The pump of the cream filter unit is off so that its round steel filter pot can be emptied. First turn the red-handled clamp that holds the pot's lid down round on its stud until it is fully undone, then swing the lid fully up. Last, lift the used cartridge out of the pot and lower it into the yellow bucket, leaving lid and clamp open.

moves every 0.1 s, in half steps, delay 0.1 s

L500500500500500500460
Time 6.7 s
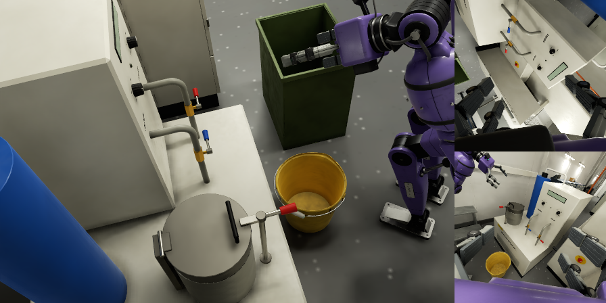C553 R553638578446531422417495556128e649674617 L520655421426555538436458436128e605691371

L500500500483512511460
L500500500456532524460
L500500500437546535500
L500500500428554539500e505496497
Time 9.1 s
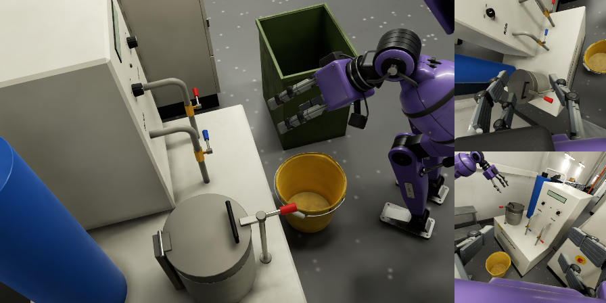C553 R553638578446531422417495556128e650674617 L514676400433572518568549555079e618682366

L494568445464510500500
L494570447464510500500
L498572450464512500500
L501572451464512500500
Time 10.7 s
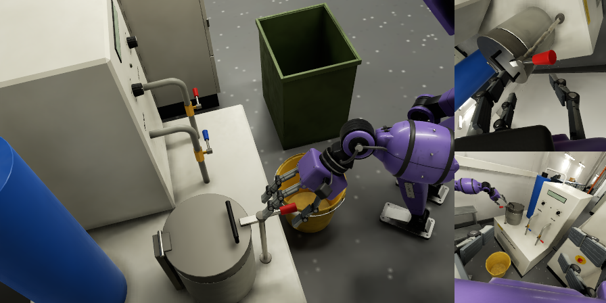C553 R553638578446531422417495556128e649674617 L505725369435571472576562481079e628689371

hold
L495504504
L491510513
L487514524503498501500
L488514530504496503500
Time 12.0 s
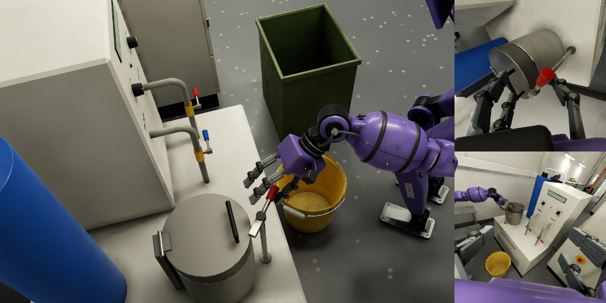C553 R553638578446531422417495556128e649674617 L494732386435571473571569512079e614708386

L456498506514486506500
L461496501509490505500
L469494500
L478494500
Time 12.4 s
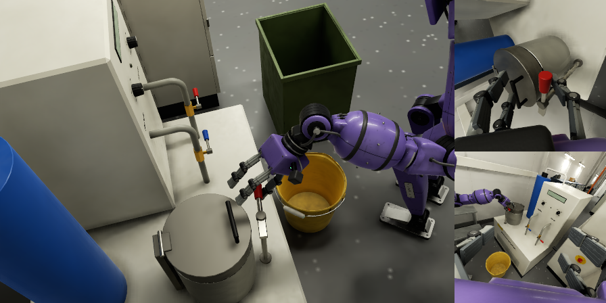C553 R553638578446531422417495556128e650674617 L485732387435571473566570527080e605712391

L487494500
hold
hold
L496494500
L511496504
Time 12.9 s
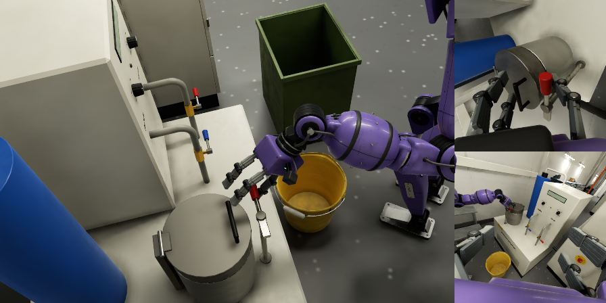C553 R553638578446531422417495556128e649674617 L483732387436571473566570527081e603712391

L530494508e529508506
L548478508500502500500e539502499
L547458501497504499460
L523440482496506500460
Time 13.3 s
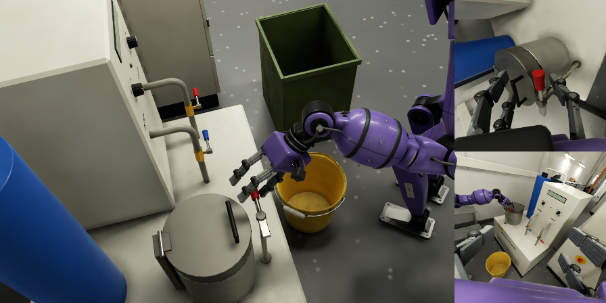C553 R553638578446531422417495556128e649674617 L489730389434571473565571526079e608712391

L496436460496508500460
L470456448496508497500
L454484447495508498500
L453514454496506500465e475488490
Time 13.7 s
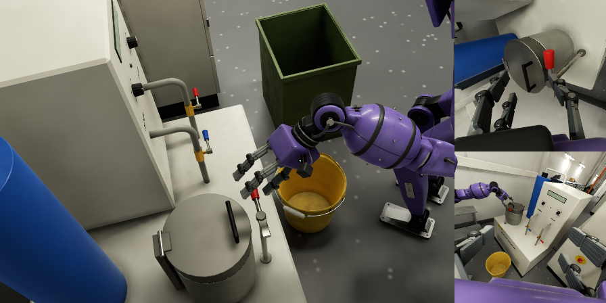C553 R553638578446531422417495556128e650674617 L489718382434570475567571521071e607705383

L460536464496506502500e484500503
L464542475496504502500e484506508
L466540485e481508511
L471536490
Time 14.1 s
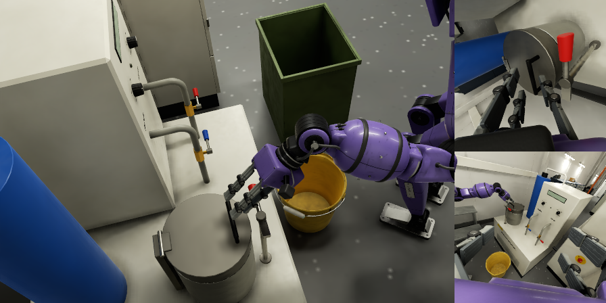C553 R553638578446531422417495556128e650674617 L480724373433570476568571516036e602703382

L479528493
L489518496
hold
hold
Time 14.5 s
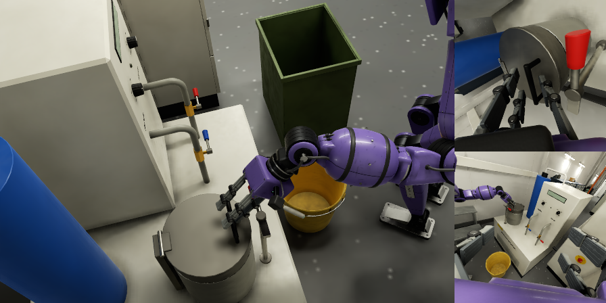C553 R553638578446531422417495556128e650674617 L475730371433570475568571515036e599704383

L500500500500500500478
hold
hold
hold
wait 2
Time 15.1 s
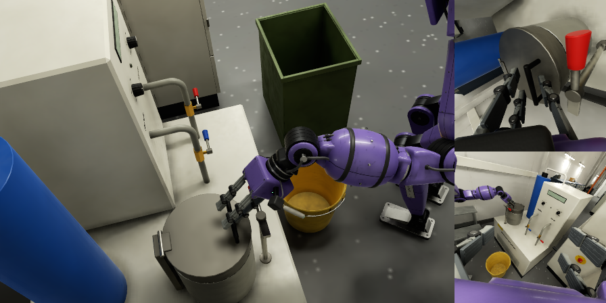C553 R553638578446531422417495556128e650674617 L475730371433570475568571515028e599704383

hold
hold
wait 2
L497482499
L490462498499498498500
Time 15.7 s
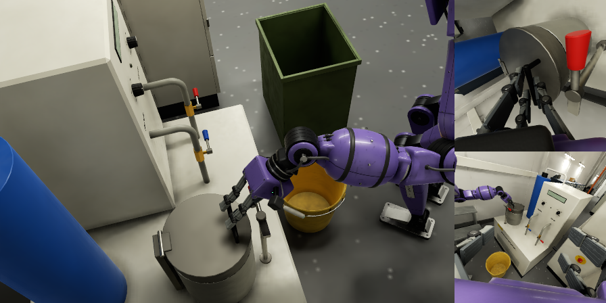C553 R553638578446531422417495556128e650674617 L475730371433570475568571515014e599704383

L478436495498498496500
L464418495497498495500e440462482
L451412490499498494500e424454486
L442416490500498491500e414446488
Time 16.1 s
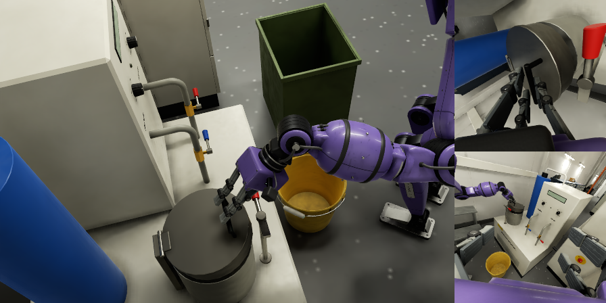C553 R553638578446531422417495556128e650674617 L472719371436572474571568516016e592699380

L434422488499498489500
L427430487499498489500
L420438486499498489500
L417446485498498487500
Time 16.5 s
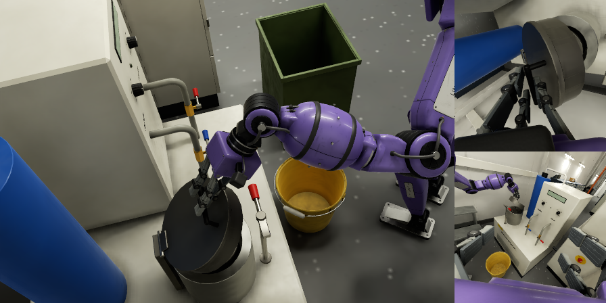C553 R553638578446531422417495556128e649674617 L459703368444578474577561518015e572685378

L417456485500498487500
L418464486500498487500
L425474487498500487500
L432482488499500489500
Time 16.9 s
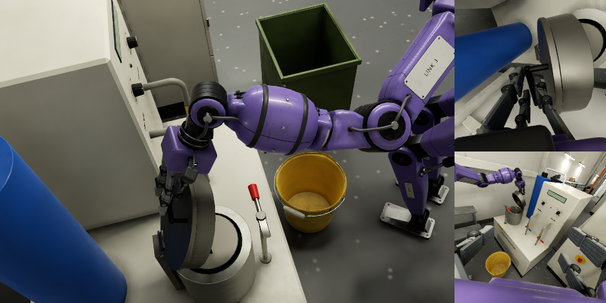C553 R553638578446531422417495556128e650674617 L442694364454585474584551519015e550667384

L446488489500498491500
L454492491499498494500
L461496492498500496500
L470496492499500498500
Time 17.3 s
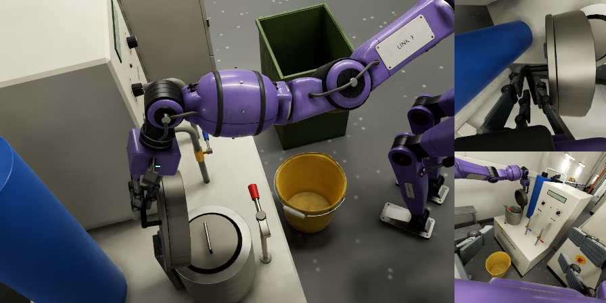C553 R553638578446531422417495556128e649674617 L429692361462589474588543520015e533652399

L486484498
L501466506497500504500
L513438514
L524410522498500505538
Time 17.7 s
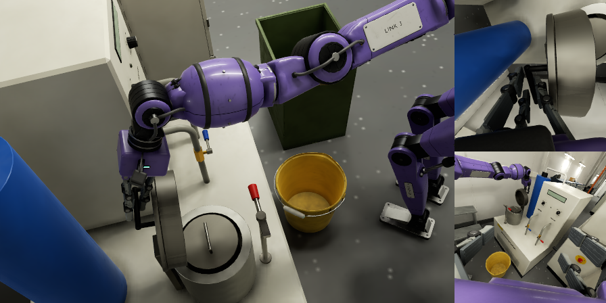C553 R552639578446532422417495556128e649674617 L427691361466590474589540521017e528645406

L529400524499502512500
L548444517500502509500e547534437
L546474504501502511500e554552441
L556490495503502514500e563570443
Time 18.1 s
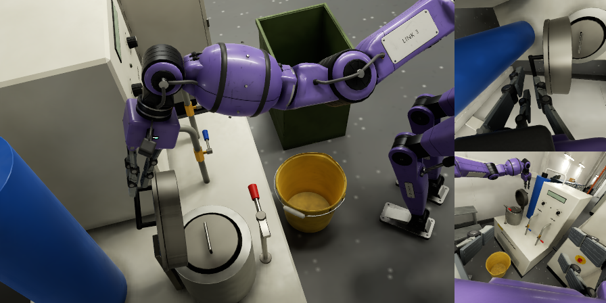C553 R553638579446531422417495556128e650674617 L434674365460588473587546519014e537650393

L572496492503504521500e577588443
R504500503 L564520489502504523500
L537548489502502519500
L499552489504502513500
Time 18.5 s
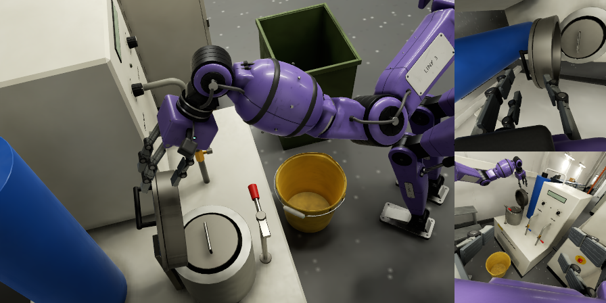C553 R553638578446531422417495556128e650674617 L447674364446580475579559517055e552668383

L470528488502502513500
L459510489500500509500
L457504490498500505500
L459498489
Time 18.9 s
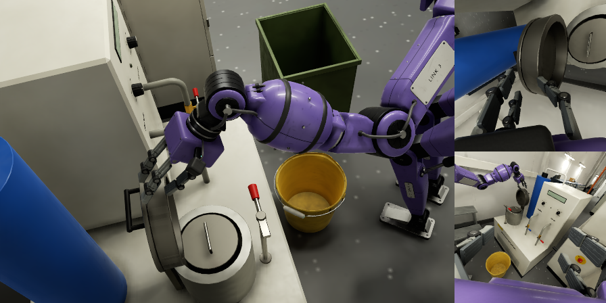C553 R553638578446531422417495556128e650674617 L443680362438575477573566517053e555674383

L464496491
L468496493
L468496493
L471498494
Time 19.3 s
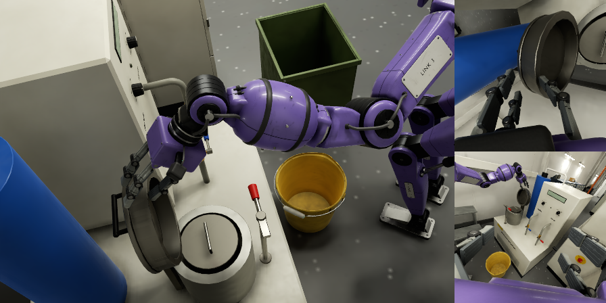C553 R553638578446531422417495556128e650674617 L435679360437574476573566516054e549668386

L476498496
L483502497
hold
hold
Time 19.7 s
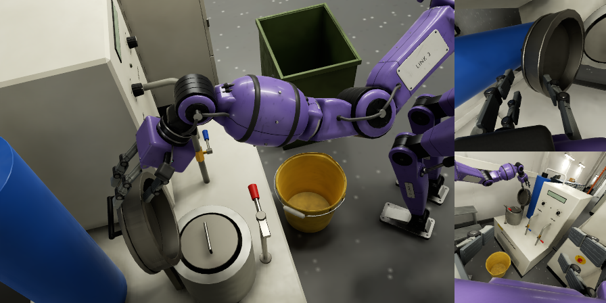C553 R553638578446531422417495556128e650674617 L431678359438575477574566516057e545664388

hold
L512514503502500504491
L540520509506502504480
L571522514507506501500
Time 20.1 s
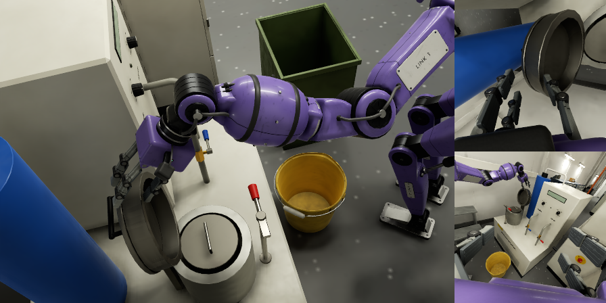C553 R553638578446531422417495556128e650674617 L432678359438575477573566516055e546665387

L590520516507506501476e567570474
L588538517506506499500
L576560514505504497484
L558578510504502498500
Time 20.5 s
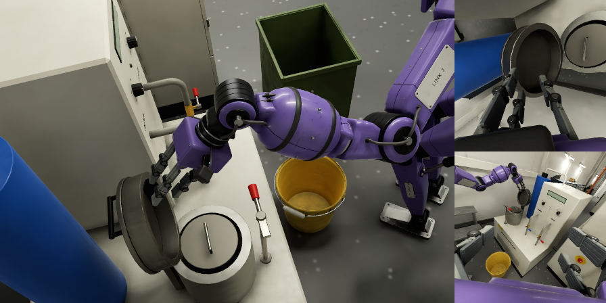C553 R553638578446531422417495556128e650674617 L449684364436575483573566516032e561680382

L546588507
L538594506e552558510
L536594505e550556516
L533594504e550550516
